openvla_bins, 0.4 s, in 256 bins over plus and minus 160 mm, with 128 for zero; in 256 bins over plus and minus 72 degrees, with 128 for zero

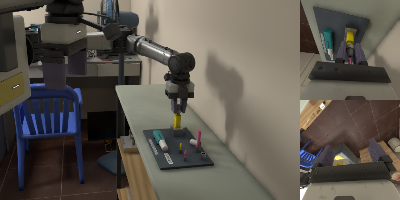R -164 -49 643, -4 94 34, -18 33 -93, 94. L 106 32 1212, -4 94 35, 97 -4 22, 22. Base. Camera 1377, 4 -94 -34

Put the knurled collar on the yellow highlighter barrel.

128 128 128 128 128 128 255 127 133 130 128 128 128 44 128 128 128
